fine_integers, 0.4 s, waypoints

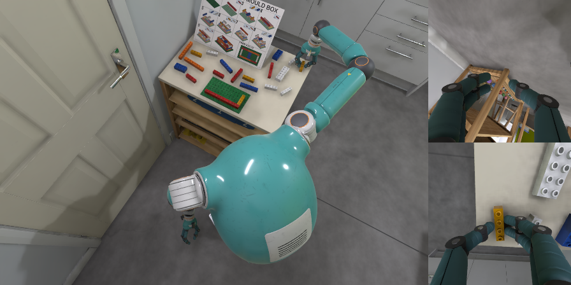R 460 -613 786, 1 1 -100, 77 64 1, 16, tips 0 -17 145, 12 15 146, -12 16 146. L 7 320 234, -68 31 -66, 1 -90 -43, 30, tips 0 24 146, 12 -23 147, -12 -23 147. Base. Camera -109 263 1828, 35 -21 -91, -48 -88 2
46032,-61348,78602,13368,28324,171,1571,0,-1730,14522,1152,1517,14614,-1151,1585,14645,677,32013,23391,-25312,-2352,9903,3021,0,2427,14561,1151,-2304,14667,-1151,-2304,14667,0,0,0

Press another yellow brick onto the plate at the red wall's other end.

46018,-61268,79530,13366,28324,175,0,0,611,13392,1152,-270,13891,-1151,-250,13918,681,32019,23391,-25314,-2351,9903,3003,0,2425,14488,1152,-2297,14625,-1152,-2298,14624,-5,1,0
